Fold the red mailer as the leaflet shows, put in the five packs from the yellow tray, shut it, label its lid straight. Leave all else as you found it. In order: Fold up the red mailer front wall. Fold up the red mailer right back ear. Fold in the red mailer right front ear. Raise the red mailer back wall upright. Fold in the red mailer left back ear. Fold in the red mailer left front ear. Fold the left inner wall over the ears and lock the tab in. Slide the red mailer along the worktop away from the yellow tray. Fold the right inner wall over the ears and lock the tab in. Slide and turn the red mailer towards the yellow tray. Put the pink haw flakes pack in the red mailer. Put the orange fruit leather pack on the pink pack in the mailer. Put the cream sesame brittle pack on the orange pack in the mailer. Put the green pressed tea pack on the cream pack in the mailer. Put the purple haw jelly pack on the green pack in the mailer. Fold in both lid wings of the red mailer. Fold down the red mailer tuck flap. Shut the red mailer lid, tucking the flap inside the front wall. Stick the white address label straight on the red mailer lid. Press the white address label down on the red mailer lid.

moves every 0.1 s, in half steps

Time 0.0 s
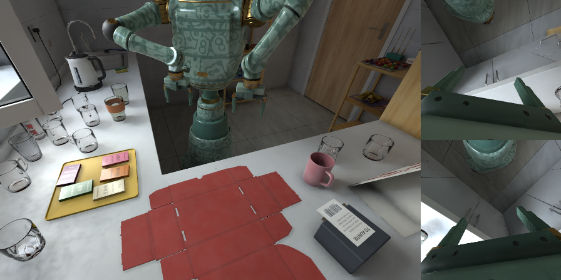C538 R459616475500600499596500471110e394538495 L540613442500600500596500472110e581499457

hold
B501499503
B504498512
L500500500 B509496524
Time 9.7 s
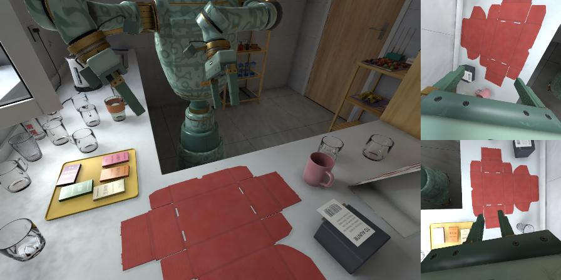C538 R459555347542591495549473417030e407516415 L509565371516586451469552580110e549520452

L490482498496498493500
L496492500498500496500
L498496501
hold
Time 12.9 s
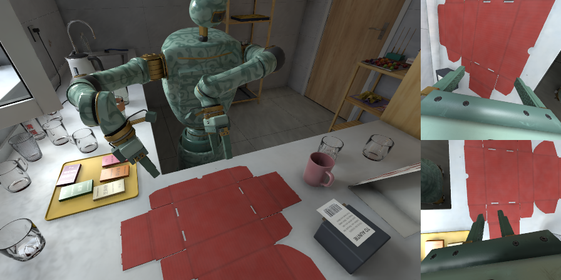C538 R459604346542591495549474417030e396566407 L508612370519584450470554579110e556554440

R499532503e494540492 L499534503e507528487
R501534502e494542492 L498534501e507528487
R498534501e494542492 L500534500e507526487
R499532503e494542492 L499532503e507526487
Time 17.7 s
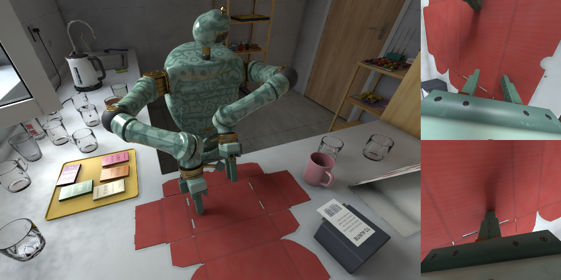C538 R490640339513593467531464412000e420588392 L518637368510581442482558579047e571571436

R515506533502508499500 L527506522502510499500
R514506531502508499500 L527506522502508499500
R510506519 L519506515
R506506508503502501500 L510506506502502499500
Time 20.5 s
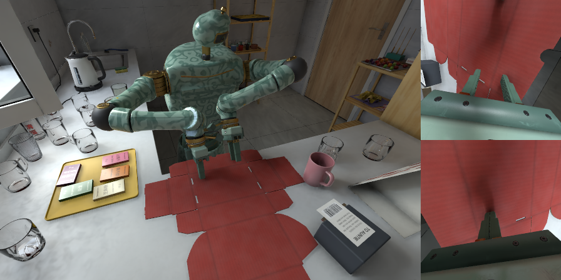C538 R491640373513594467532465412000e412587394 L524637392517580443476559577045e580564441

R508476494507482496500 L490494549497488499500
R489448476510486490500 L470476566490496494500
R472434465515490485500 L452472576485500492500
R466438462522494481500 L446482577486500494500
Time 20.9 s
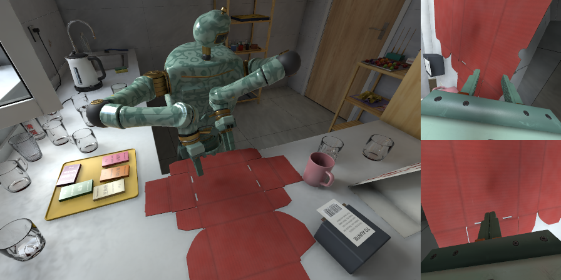C538 R488630368523595477538470413000e407584396 L517633406522575437476566571048e572558441

R468444458526496481500 L464496551490500498500
R470444457526498481500
R471442459526498481500 L500500504
R471446463524498481500
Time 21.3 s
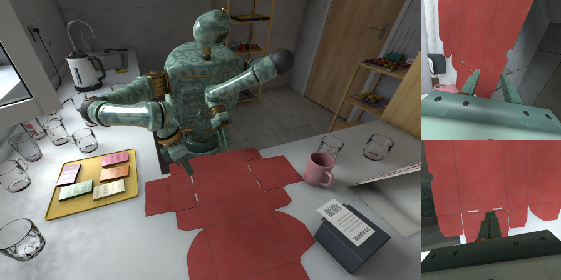C538 R482618359536593496536482409000e402583398 L514632410522573435476569569048e565556440

R481466478514500488500
hold
R500500500500500500500
hold
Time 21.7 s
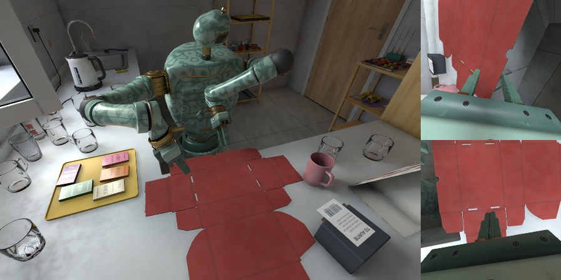C538 R480615357540592500536484408000e402582399 L514632410522573435476568569048e565556440

R500500500
hold
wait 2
R498500501 L498500501
R496500502
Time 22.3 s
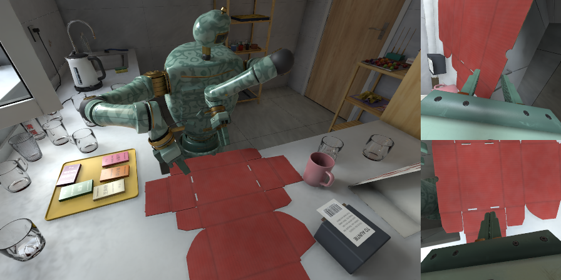C538 R480615357540592500536484408000e402582399 L514632410522573435476568569048e565556440

L498498501
hold
hold
hold
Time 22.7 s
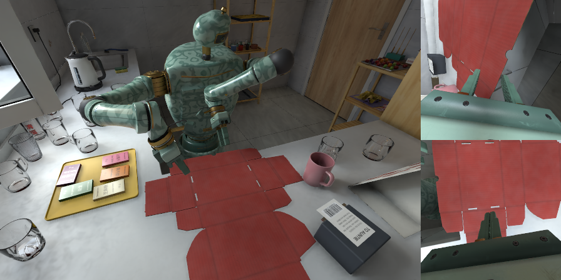C538 R480615357540592500536484408000e401582399 L514632410522573435476568569048e565556440

R487488468501500497500 L494516494496508497500
R475476436502502492500 L488534486494516497500e482508492
R468472424502502490500 L492542481495514498500
R468472424502500490500 L499540482
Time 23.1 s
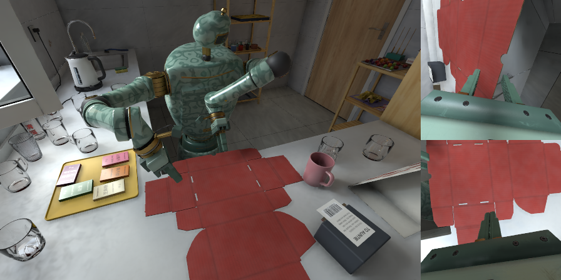C538 R474611345545589501534484407000e404581398 L512639407517570431483571568048e562558438

R468470424502502490500 L506534481e494520492
R471472429500502491500 L507528478e497514495
R481484456 L504516486
R493494483499500498500
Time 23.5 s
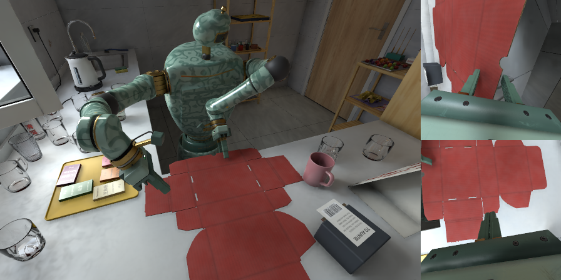C538 R469607333549587501533483407000e412577395 L514645403517570431483571568048e561561437

hold
hold
hold
hold
L500500500500500500460
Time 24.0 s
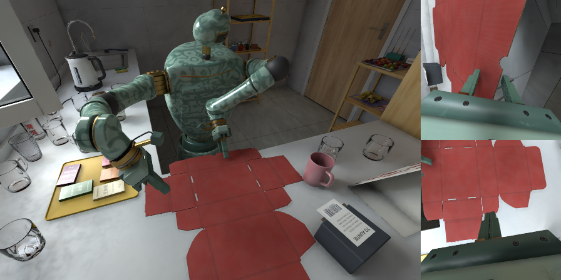C538 R469607333549587501533482407000e412577395 L514644403517570431483571568048e562561437

L500498500500500500460
L501498502500500500460
L502506504502500499490
L499504503505500502490
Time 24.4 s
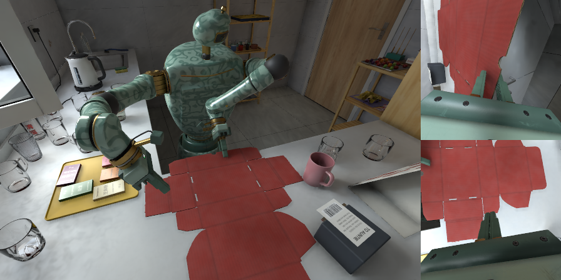C538 R469607333549587501533482407000e412577395 L513643403518568429484573566022e560560437

L497484504508500502490
R501498502 L497466506508500502490
L495462507507500501491
L495452507504498500492
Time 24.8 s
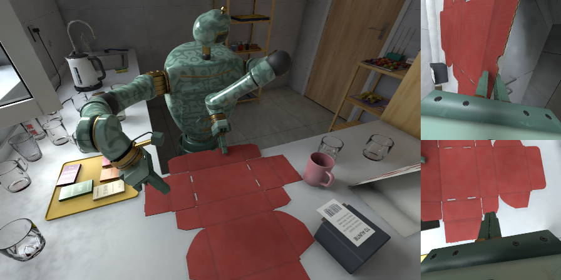C538 R469607333549587501533482407000e412577395 L513637403518569430484572567013e562556439

L495444507503498501494
L498438508503496501495
L499432512503496501500
L500432513503494501500
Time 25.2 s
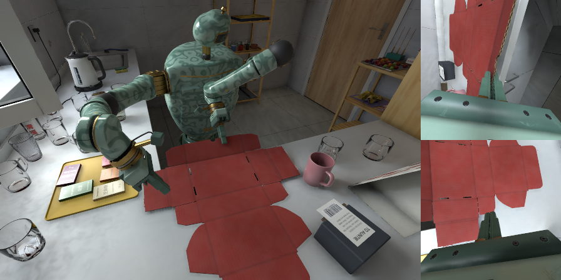C538 R469607333549587501533482407000e412577395 L512622405519570431482572567004e564546445

L501438511503494501500
R500516500502500499500 L502446508501492502500
R502546499510500497500 L503452505501492502500
R503568501514500497500 L502466504500494500500
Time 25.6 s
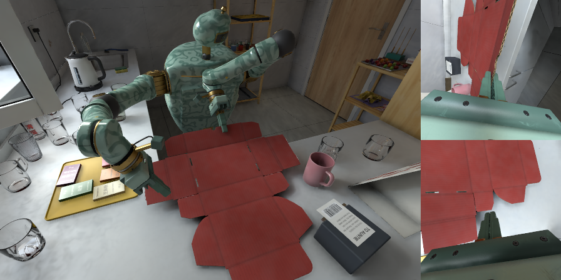C538 R469611333550586504533485407000e413579395 L512612407522570432478571567003e566541448

R503576501516500496500 L501484502
R503570501513498495500
R503564501512498496500 L499498503503498501500
R504556503510500497500
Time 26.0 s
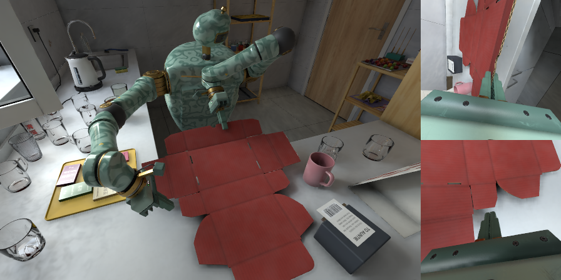C538 R470626332553584513533494406000e417586393 L513610407523570433477571566003e565540449

R505550504508500498500
R505546504506500499500 L500500500
R506542506506500499500
R503534505506500499500
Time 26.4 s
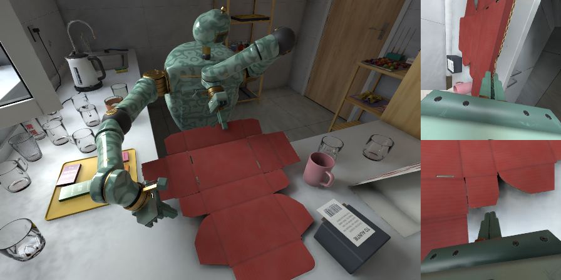C538 R471637333554582518533499406000e420592392 L513610407524570433477571567003e565540449

R501516502
hold
hold
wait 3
R498496501
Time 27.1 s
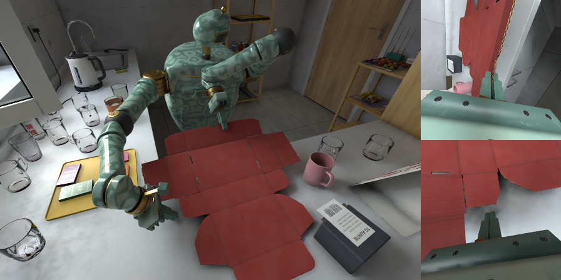C538 R471639333554582519533500406000e421593392 L513610407524570433477571567003e565540449

hold
hold
hold
R515498508
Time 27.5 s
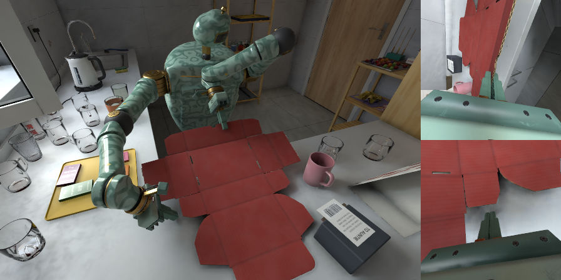C538 R471639333554582519533500406000e421592392 L513610407524570433477571567003e565540449

R532498513
R537496514
R532492513 L501502502504500503500
R522490511 L501512497514500506500
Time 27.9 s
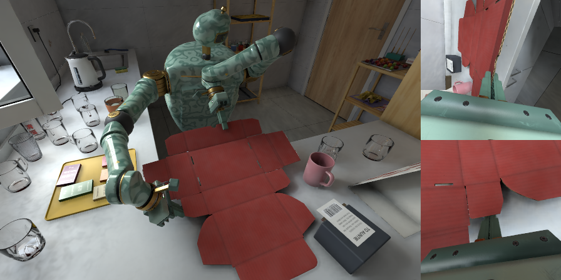C538 R478638336554582519533500406000e421593392 L513611407523573436476568569004e567541449

R515490508 L502522492526500511500
R509492504 L503528489534502513500
R509492504 L503530489534502513500
R506492503 L503532489533502512500
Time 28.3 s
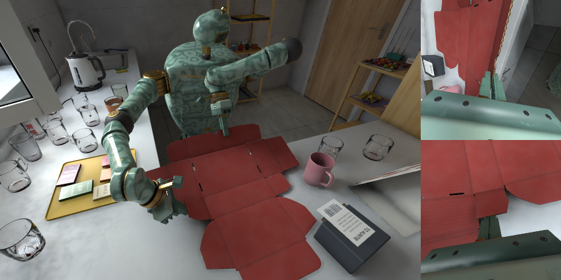C538 R480636336554582519533500406000e421592392 L513616405516586452471550581005e572548446

R505492504 L503532489535500511500
R504494503 L503534489536500512500
R505496504 L503534489536500512500
R506496503 L505534488536500512500
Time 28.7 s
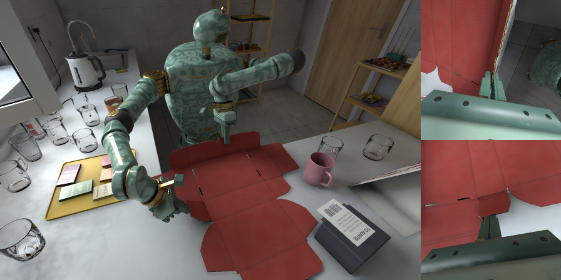C538 R481636337554582519533500406000e421592392 L514623402508597476468526591004e576556443

R505496504 L505534488533500512500
R504498503 L505536488533502512500
R504500503 L503534489532502510500
L501522493522500507500
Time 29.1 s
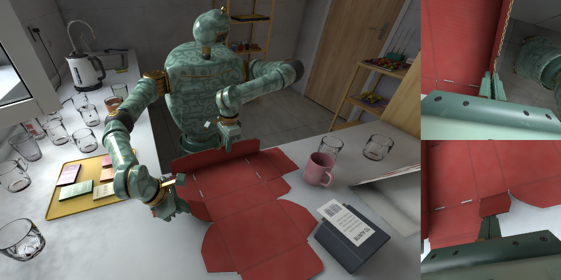C538 R482635337554582519533500406000e422592392 L515630399500600498467502594005e576565439

L500512500508500502490
hold
L498508505
hold
hold
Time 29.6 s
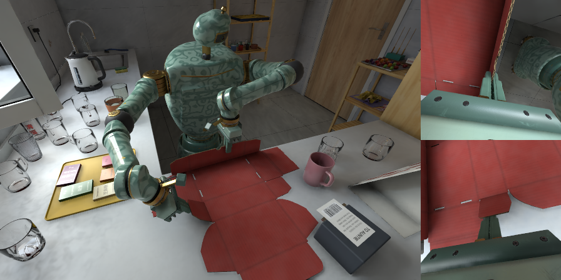C538 R482636337554582519533500406000e422592392 L515630398500600499466501594003e576565439

R518486499 L498514505
R534476500500498500500 L498518505
R544474501498496501500
R544478501499496503500 L500520504
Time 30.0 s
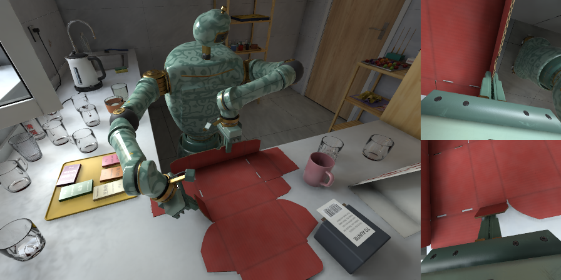C538 R489631337553582520535500406000e427590391 L515630398500600498466502594003e576565439

R547484507498496505500
R546494514497498506500
R543504516494500510500
R542512514494500514500
